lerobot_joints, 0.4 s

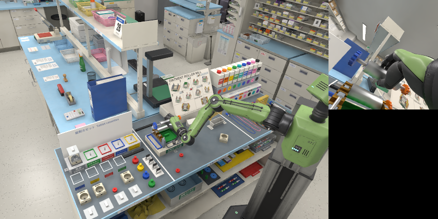R joints -44 79 84 -103 134, 173 -773 196, -32 -79 -52, -18 -49 85, 33, tips 15 22 124, 24 70 125, 6 70 125, -10 43 56. Torso joints 784. Base. Camera 1214 -48 1209, -66 -48 -58, -62 78 5
{"j1.pos": -43.7, "j2.pos": 79.0, "j3.pos": 83.8, "j4.pos": -103.3, "j5.pos": 133.7, "grip.pos": 34, "thumb_x.pos": 15.2, "thumb_y.pos": 21.8, "thumb_z.pos": 124.2, "index_x.pos": 24.5, "index_y.pos": 69.7, "index_z.pos": 125.0, "middle_x.pos": 6.2, "middle_y.pos": 69.8, "middle_z.pos": 125.2, "ring_x.pos": -9.9, "ring_y.pos": 43.3, "ring_z.pos": 56.0, "t1.pos": 784.1, "forward.pos": 0.0, "left.pos": 0.0, "turn_left.pos": 0.0}

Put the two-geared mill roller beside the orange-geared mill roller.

{"j1.pos": -43.6, "j2.pos": 79.2, "j3.pos": 83.9, "j4.pos": -103.5, "j5.pos": 133.6, "grip.pos": 19, "thumb_x.pos": 19.7, "thumb_y.pos": 63.8, "thumb_z.pos": 106.2, "index_x.pos": 21.6, "index_y.pos": 48.1, "index_z.pos": 118.0, "middle_x.pos": 5.0, "middle_y.pos": 51.2, "middle_z.pos": 117.7, "ring_x.pos": -9.9, "ring_y.pos": 43.4, "ring_z.pos": 56.0, "t1.pos": 776.7, "forward.pos": 0.0, "left.pos": 0.0, "turn_left.pos": 0.0}
